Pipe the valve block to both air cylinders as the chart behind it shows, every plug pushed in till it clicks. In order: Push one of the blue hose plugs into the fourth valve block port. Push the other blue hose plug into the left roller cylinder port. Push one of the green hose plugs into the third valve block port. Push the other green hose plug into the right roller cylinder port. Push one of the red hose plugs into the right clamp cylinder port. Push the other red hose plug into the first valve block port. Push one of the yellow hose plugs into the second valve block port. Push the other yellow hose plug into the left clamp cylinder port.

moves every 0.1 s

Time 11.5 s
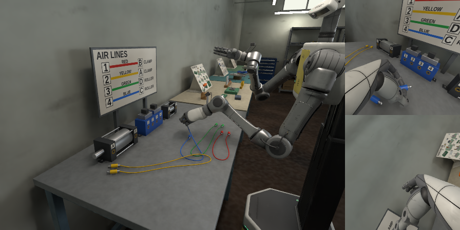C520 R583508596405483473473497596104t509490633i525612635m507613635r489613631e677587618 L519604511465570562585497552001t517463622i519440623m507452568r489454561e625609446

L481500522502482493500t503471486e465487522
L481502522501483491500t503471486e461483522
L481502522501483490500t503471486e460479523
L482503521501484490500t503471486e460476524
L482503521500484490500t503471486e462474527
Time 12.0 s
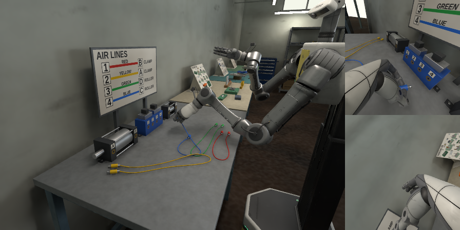C520 R583508596405483473473497596104t509490633i525612635m507613635r489613631e677587618 L508607523459575552563482575001t517463622i519440623m507451567r489454561e606600458

L480503521500484490500t503471486e465473532
L479504521501484491500t503471486e466470531
L478507518501487494500t503471486e469469522
L478508512500491498500t503471486e476474518
L486505505500495500500t503471486e487485512
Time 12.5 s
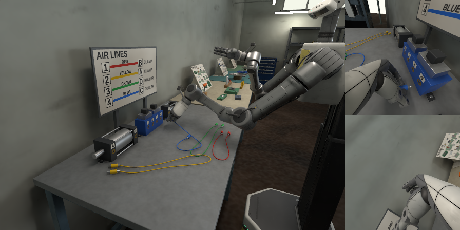C520 R583508596405483473473497596104t509490633i525612635m507613635r489613631e677587618 L496611532456579542541476588001t517463622i519440623m507451567r489454561e591585472

L496501501t503471486
Lt503473488i505524485r500499499
Lt502478491i504519489m500500499
Lt502484494i503514493m500499498r499499498
Lt501486495i502512494m500500499
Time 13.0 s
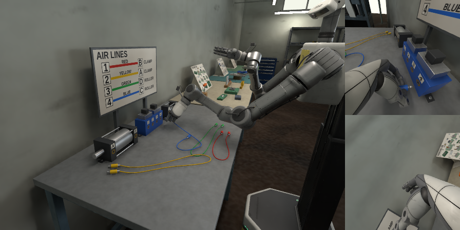C520 R583508596405483472473497596104t509490633i525612635m507613635r489613631e677587618 L496611532456579542541476588002t517464622i524440623m507451566r489453559e590584473

L501500499t501486495r499500500
L501500498t502486495m500500501r500500501
L501499498
Lt502485494m500500501
Lt502485494
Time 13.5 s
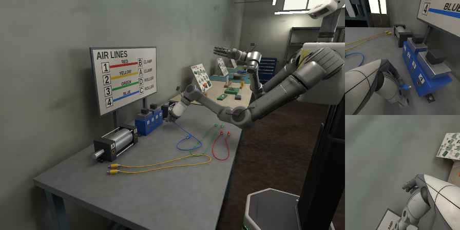C520 R583508596405483472473497596104t509490633i525612635m507613635r489613631e677587618 L496611532456579542541476588002t517464622i519439623m507451567r489453560e590584472

Lt502486494
L498499500t502486495
L494499501500499500500t502486495
L492500501500498500500t502486495
L491500501500497499500t502486495
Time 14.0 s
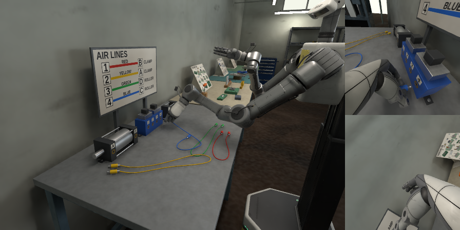C520 R583508596405483472473497596104t509490633i525612635m507613635r489613631e677587618 L493612532455579541539476589002t517464622i519439623m507451567r489453560e589583474

L491499501t501486495
L493499502500499500500t502484494i503514492
L495499502t501486495i502513493
L497498501t501486495
L497499500t501486495
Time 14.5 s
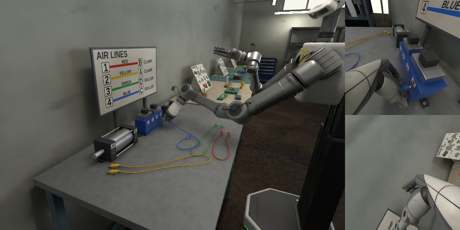C520 R583508596405483472473497596104t509490633i525612635m507613635r489613631e677587618 L489612534455580540538476589002t517464622i519439623m507451567r489453560e587579478

L498499501t501486495
L498498501t501486495
L497498501t501483493i503516491
L497499501t502480492i504518490
L497499502t502477490i504521487
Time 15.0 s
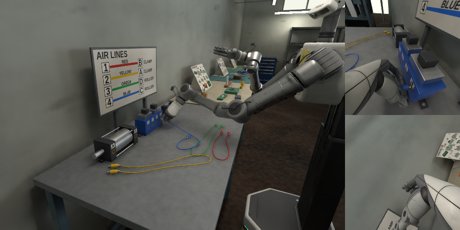C520 R583508595405483472472497596104t509490633i525612635m507613635r489613631e677587618 L488612534455580540537476590002t517463622i520440623m507451567r489453560e586578478

L496499503t503475489i503523486
L496499502t503472487i505525483
L497499502t503471486i505526482
Lt504471486
Lt503471486
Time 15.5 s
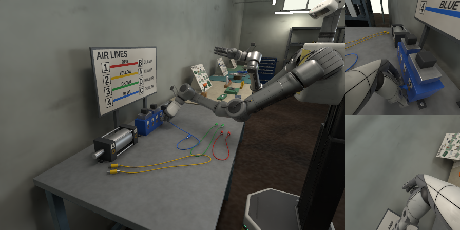C520 R584508596405483472473497596104t509490633i525612635m507613635r489613631e677587618 L488611534455580540537476590001t517463622i520440623m507451567r489453560e585577480

Lt503471487
Lt503471487
L499499501t501485495i502514493
L500499500t500500499i500501500
L501500499t500501500i501500500
Li501500500
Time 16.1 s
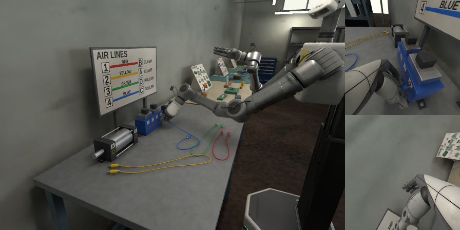C520 R583508596405483472473497596104t509490633i525612635m507613635r489613631e677587618 L488612534455580540538476589005t517466622i519438623m507451567r489453560e586577479

L504499498t500500499i500500499
L509499497t500500499i500499500
L512500495t500502499i500498499
L514500494t500502500
L512500495
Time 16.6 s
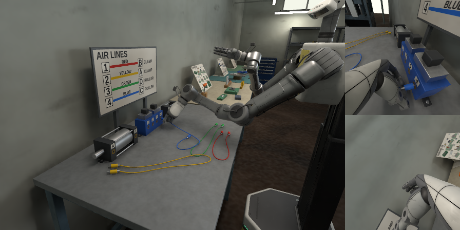C520 R583508596405483472472497596104t509490633i525612635m507613635r489613631e677587618 L493612532455580540538476589007t517467621i520436623m507451567r489453560e588581476

L506499497t500499501i499497501m500501504r500502504
Lm500501506r501503507
Lm500501506r501503507
Lm500500507r500502507
Lm500500506
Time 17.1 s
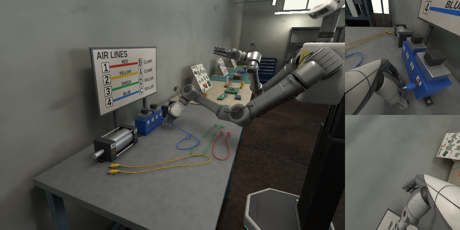C520 R583508596405483472473497596104t509490633i525612635m507613635r489613631e677587618 L493612532455580540538476589007t517466622i519433624m507452576r489457569e589582475

Lm500501505r500500503
Lm500500502
Lm500500502r500500501
hold
L501498499
hold
L501499499t500499500i500502500
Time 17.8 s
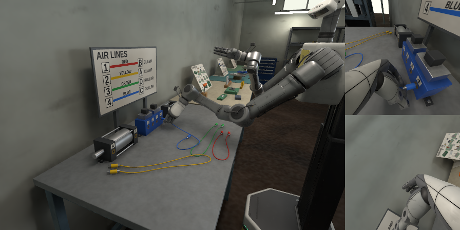C520 R583508596405483472473497596104t509490633i525612635m507613635r489613631e677587618 L493612532455580540538476589007t517466622i519433624m507453580r489457571e589582475

Lt501495500i500505500
L500499500
Lt501495500i501505500
L500499499t501495500i501505500
L500500499t500501500i501505500
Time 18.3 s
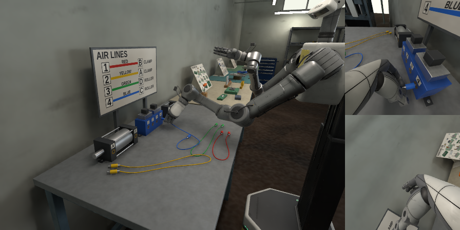C520 R583508596405483472473497596104t509490633i525612635m507613635r489613631e677587618 L493612532455580540538476589000t518461623i519440624m507453580r489457571e589582476

L499499499t500501500i500505500
L497499501t501494498i501505497m500500499r500500499
L495499503t501491498i501505497m500500497r500499497
L494499504t501490497i501506496m500500496r500500497
L493498504t501490497i501507496r500500497
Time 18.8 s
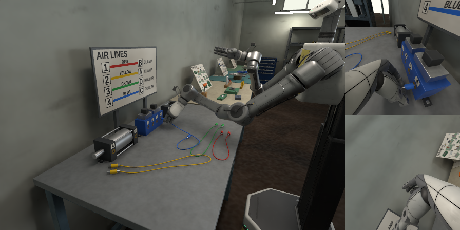C520 R584508595405483472473497596104t509490633i525612635m507613635r489613631e677587618 L492612533455580540537476590000t518462623i519440624m507453577r489456568e588581477

L492498505t501490497i501508496m500500497r500500497
L492498505t501489496i502509495m500500497
Lt501488496i502510495m500500497r500499497
Lt501488496i502511495m500500497
L501499499t501487495m500500497r500499498
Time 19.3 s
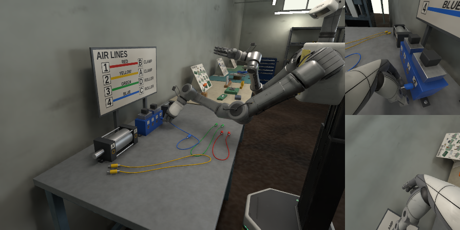C520 R584508596405483472473497596104t509490633i525612635m507613635r489613631e677587618 L491612533455580540537476590000t518461623i519440624m507453572r489455564e587580478

L505499496t501486495i502512494r500499498e501503493
L506500496t502486494i503513493m500499498r500499498
Lt501488496i502510495m500499498r500499498
Lt501487495i502512494m500499498r500499498
Lt501486494i501513493m500500498
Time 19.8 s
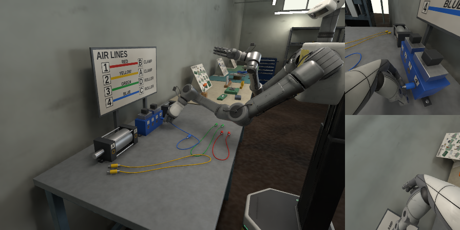C520 R583508596405483472473497596104t509490633i525612635m507613635r489613631e677587618 L492612533455580540538476589000t518460623i519442623m507451569r489454561e588581476

Lt502484493i503515492
Lt502484493i503514492
L502497498t501490495i502507495m500500502r500501502
Lt500501498i500496499m499501508r500502507
Lt499508499i499488500m499501510
L503496497t499510500i498488501m500501508r500501506
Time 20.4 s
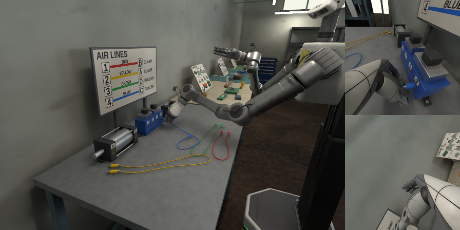C520 R583508596405483472473497596104t509490633i525612635m507613635r489613631e677587618 L492612533455580540538476589000t518462621i519438623m507453575r489456566e588581476

L503495497i498490501m500501504r500501505
L503493498i499497500m500500502
L507485495500501501500t500501500
L512477492500504502500i500501500
L513481486500509504500m500500501
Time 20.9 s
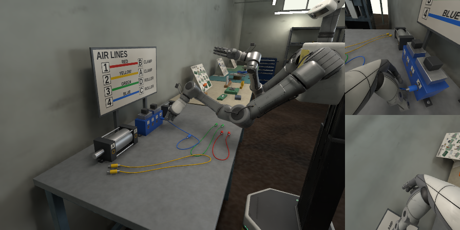C520 R583508596405483472472497596104t509490633i525612635m507613635r489613631e677587618 L495605531455579541540476588012t516469622i518429624m507453580r489457571e589583472

L512489483501514507500
L511494480501517508500e509516455
L511495481501517508500e509513453
L511497481501518508500
L510497482501518508500
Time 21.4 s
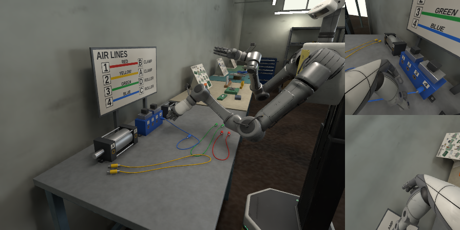C520 R583508596405483472472497596104t509490633i525612635m507613635r489613631e677587618 L501602522459572555567483572012t516469622i518429624m507453580r489457571e594591450

L510496482501517508500
L510495481501517508500
L510496481502518508500
L510496481502518508500e511494454
L510497481501518508500e509490455
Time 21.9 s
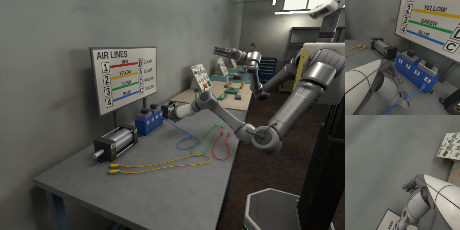C520 R583508596405483472472497596104t509490633i525612635m507613635r489613631e677587618 L506600513468566568588494547012t516469622i518429624m507453580r489457571e600592426

L510498482501518507500e508487457
L510501482500518504500
L509504482499519502500
L509506482498519501500
L509507482498519501500
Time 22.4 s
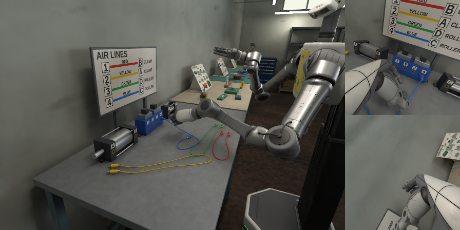C520 R583508595405483472472497596104t509490633i525612635m507613635r489613631e677587618 L512601504488565575599501515012t516469622i518429624m507453580r489457571e602581403

L509508482497519500500
L509508482497519500500
L509507483497519500500
L508507483497519499500
L507506484497518499500e471433489
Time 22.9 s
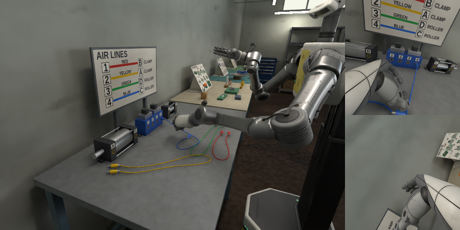C520 R583508595405483472473497596104t509490633i525612635m507613635r489613631e677587618 L517606495514569571598502479012t516469622i518429624m507453580r489457571e594557389

L507505485497516500500e467428499
L504505485497512500500e469434507
L502503487498508500500e477449511
L504500493498506500500e486473509
L505499497498507500500e498502503
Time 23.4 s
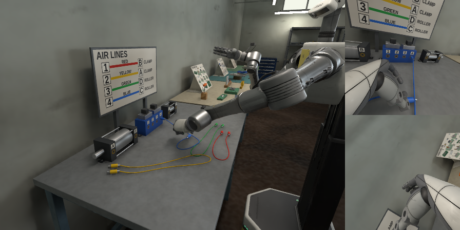C520 R583508595405483472473497596104t509490633i525612635m507613635r489613631e677587618 L520609488527571565592501460012t516469622i518429624m507453580r489457571e582529390

L504500496498507500500e505516498
L504500495498507500500
L504501496498506500500
hold
hold
